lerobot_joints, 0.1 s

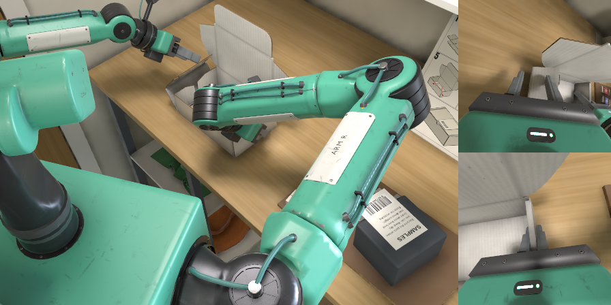R joints 95 17 -114 106 56 -88 123, 604 -76 25, 53 -31 -79, -48 -88 2, 9. L joints 94 43 -104 91 97 -35 23, 732 146 103, 44 -54 -71, -46 -82 34, 46. Torso joints 547. Base. Camera -168 -353 909, 59 28 -76, 33 -94 -9
{"right_j1.pos": 95.3, "right_j2.pos": 17.5, "right_j3.pos": -113.9, "right_j4.pos": 106.0, "right_j5.pos": 55.6, "right_j6.pos": -87.6, "right_j7.pos": 123.3, "right_grip.pos": 9, "left_j1.pos": 93.9, "left_j2.pos": 43.4, "left_j3.pos": -103.5, "left_j4.pos": 90.9, "left_j5.pos": 97.4, "left_j6.pos": -34.7, "left_j7.pos": 22.6, "left_grip.pos": 42, "t1.pos": 546.5, "forward.pos": 0.0, "left.pos": 0.0, "turn_left.pos": 0.0}

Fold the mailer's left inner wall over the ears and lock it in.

{"right_j1.pos": 95.1, "right_j2.pos": 16.6, "right_j3.pos": -114.9, "right_j4.pos": 105.6, "right_j5.pos": 54.1, "right_j6.pos": -88.5, "right_j7.pos": 124.4, "right_grip.pos": 7, "left_j1.pos": 94.5, "left_j2.pos": 41.8, "left_j3.pos": -104.8, "left_j4.pos": 93.7, "left_j5.pos": 92.6, "left_j6.pos": -33.7, "left_j7.pos": 29.5, "left_grip.pos": 42, "t1.pos": 546.0, "forward.pos": 0.0, "left.pos": 0.1, "turn_left.pos": 0.0}
